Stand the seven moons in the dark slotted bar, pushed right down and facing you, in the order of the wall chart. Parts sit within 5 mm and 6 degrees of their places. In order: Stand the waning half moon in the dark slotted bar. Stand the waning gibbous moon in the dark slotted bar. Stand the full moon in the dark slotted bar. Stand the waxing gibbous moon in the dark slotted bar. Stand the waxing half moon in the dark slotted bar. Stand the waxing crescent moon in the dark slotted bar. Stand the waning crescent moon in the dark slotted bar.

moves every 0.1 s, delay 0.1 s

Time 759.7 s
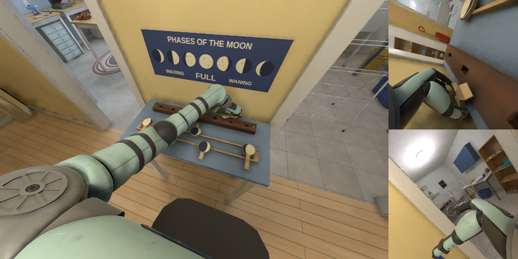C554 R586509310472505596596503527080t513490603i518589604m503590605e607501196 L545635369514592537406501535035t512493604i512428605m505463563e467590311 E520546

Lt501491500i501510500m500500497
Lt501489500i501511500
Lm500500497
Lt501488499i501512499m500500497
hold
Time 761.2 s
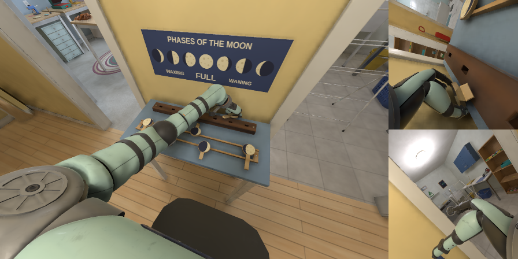C554 R586509310472505596596503528080t513490603i518589604m503590605e607501196 L545634369514592537406501535034t513492605i513430605m505462553e467590311 E520546

hold
L498493497
L497487495
L496481494
L496477492501500499500
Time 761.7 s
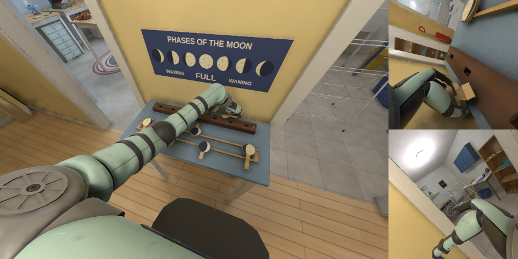C554 R586509310472505596596503528080t513490603i518589604m503590605e607501196 L545632368514592537406501535034t513492605i513430605m505462553e466591312 E520546

L495477485503498499500
L492480476505495500500
L491488469509492500500
L490496466512489499500
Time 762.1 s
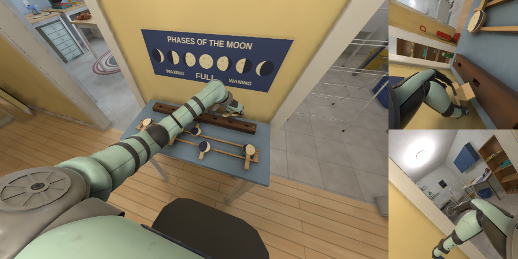C554 R586509310472505596596503528080t513490603i518589604m503590605e607501196 L543623362513590542405499531034t513492605i513430605m505462553e458596310 E520546

L490499466513488498500
L491500466513487499500
L492501466514487499500
L492501467514487499500e495523468
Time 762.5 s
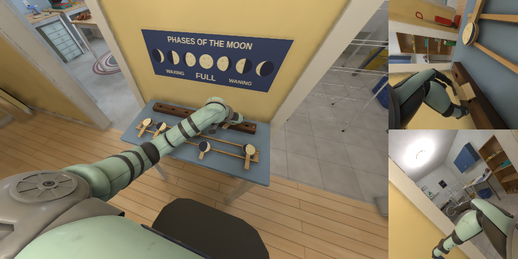C554 R586509310472505596596503528080t513490603i518589604m503590605e608501197 L538622348505580560401497513034t513492605i513430605m505462553e450609300 E520546

L491503467514487499500e494518472
L491505467513487499500e493514477
L491509469511489500500e493511482
L492511473509492500500e494510481
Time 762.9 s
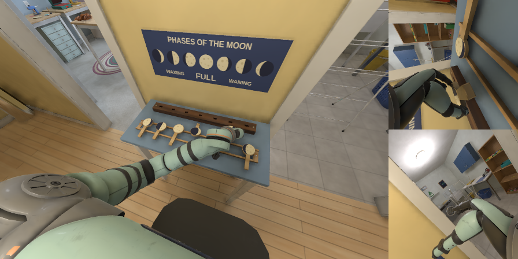C554 R586509310472505596596503528080t513490603i518589604m503590605e607501197 L534623334493565575400499492034t513492605i513430605m505462553e447618288 E520546

L494513479506495500500
L495512484504497500500
L496511490
L498509495
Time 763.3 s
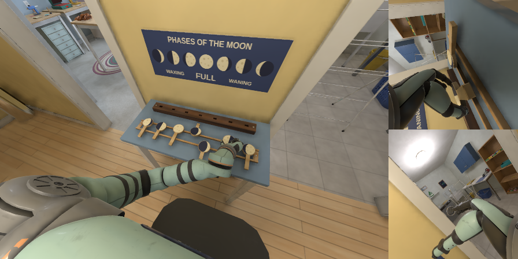C554 R586509310472505596596503528080t513490603i518589604m503590605e607501197 L531629325487557581401500483034t513492605i513430605m505462553e444621280 E520546

hold
hold
L499499500
hold
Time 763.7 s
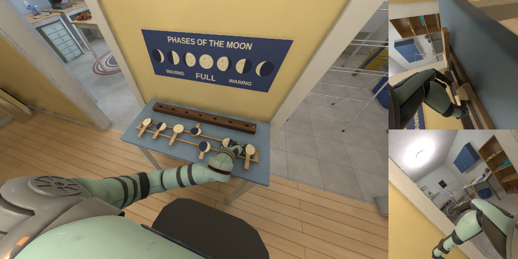C554 R586509310472505596596503527080t513490603i518589604m503590605e607501197 L531632324486557581401500483034t513492605i513430605m505462553e443622279 E520546

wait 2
L499500499
L499502499
L498502500
L498502500
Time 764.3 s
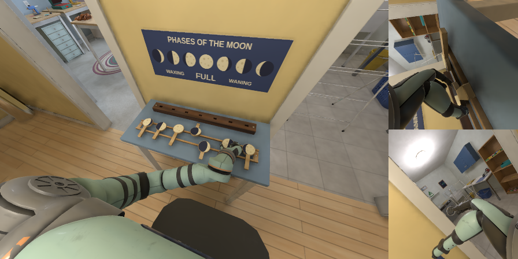C554 R586509310472505596596503527080t513490603i518589604m503590605e607501197 L531633324486557581401500483034t513492605i513430605m505462553e443622279 E520546

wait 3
Lt500494500i500506500
Lt500499500i500501500
Lt500501500i500499500
Lt500502500i500498500
Lt500502500i500498500
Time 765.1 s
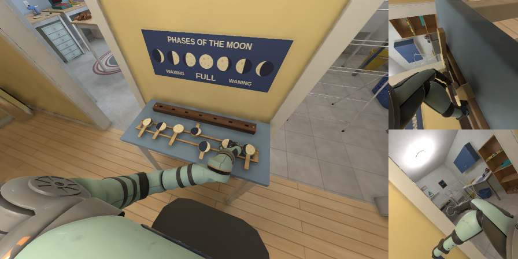C554 R586509310472505596596503527080t513490603i518589604m503590605e607501197 L531633324486557581401500483036t513494605i513428605m505462553e443622279 E520546

Lt500503500i500497500
Lt500506500i500494500m500501503
Lt500505500m500501506
Lm500502506
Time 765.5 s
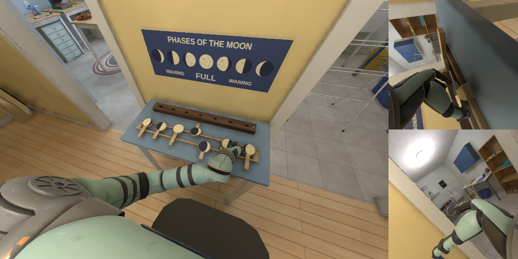C554 R586509310472505596596503527080t513490603i518589604m503590605e607501197 L531633324486557581401500483042t513498605i513424605m505463554e443622279 E520546

Lm500500505
Lm500500504
hold
L499494499
